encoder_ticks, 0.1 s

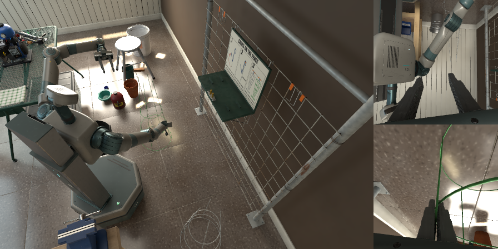R joints 40 2 -32 20 50 -18 -43, 787 -135 216, 60 24 -76, -50 85 -12, 5. L joints 115 39 -121 75 6 98 88, 549 160 962, -61 -75 -25, 79 -59 -16, 55. Torso joints 420. Base. Camera -313 -901 1959, 54 27 -80, 45 -89 1
2502,2065,1682,2270,2613,1838,1558,5,3357,2491,668,2899,2121,3161,3052,55,420,0,0,2048

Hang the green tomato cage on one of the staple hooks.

2495,2071,1675,2296,2565,1831,1614,0,3357,2491,668,2900,2121,3161,3052,55,420,0,0,2048
